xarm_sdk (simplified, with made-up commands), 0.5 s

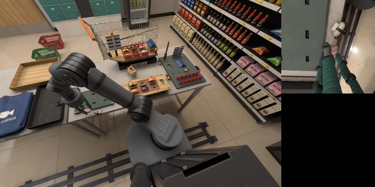R 395 437 46, 0 1 -100, -65 -76 -1, 41. Base. Camera 6 149 728, 50 -16 -85, -30 -95 0
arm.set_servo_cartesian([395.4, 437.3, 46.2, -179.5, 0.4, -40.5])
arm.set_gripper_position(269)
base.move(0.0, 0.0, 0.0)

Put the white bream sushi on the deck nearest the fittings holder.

arm.set_servo_cartesian([403.3, 349.7, 102.0, -179.4, 0.1, -39.3])
arm.set_gripper_position(225)
base.move(0.0, 0.1, 0.0)
